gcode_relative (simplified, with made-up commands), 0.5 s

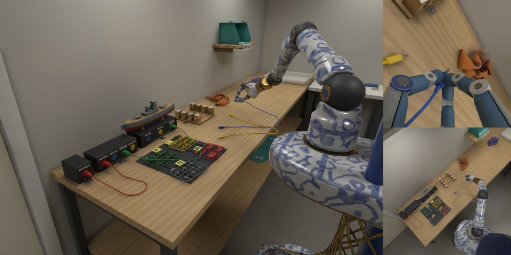R 578 -464 94, 81 -9 -58, 17 -91 38, 4, tips 0 -15 146, 2 1 145, -10 7 146. Base. Camera 49 826 514, 51 -76 -41, -83 -55 0

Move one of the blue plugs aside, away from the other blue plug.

G91 G1 X-3.0 Y-19.4 Z-65.6 A0.0 B-0.3 C-2.9 S0.0
